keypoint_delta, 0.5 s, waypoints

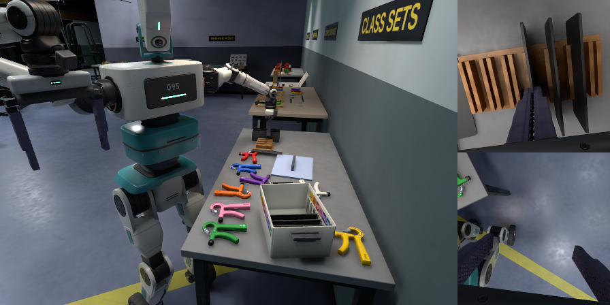R -343 220 506, 0 100 0, -70 0 -72, 128. L 248 543 1524, 0 100 0, 22 0 98, 3. Base. Camera 606, 0 40 92, 100 1 0

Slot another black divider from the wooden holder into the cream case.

R500500500 L500460498499501496502501505 B500500500
